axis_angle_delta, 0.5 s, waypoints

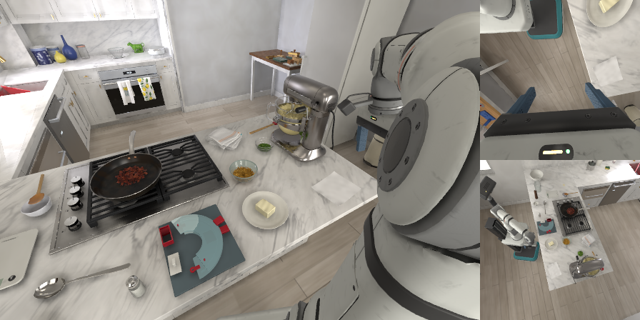R 361 -238 426, -13 -17 -98, 99 4 -14, 100. Base. Head -7 39. Camera 8 140 736, 77 -9 -63, -12 -99 0

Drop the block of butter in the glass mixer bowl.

position: 3.2 -0.4 -5.9; rotation: -0.22 0.43 0.88 33.9
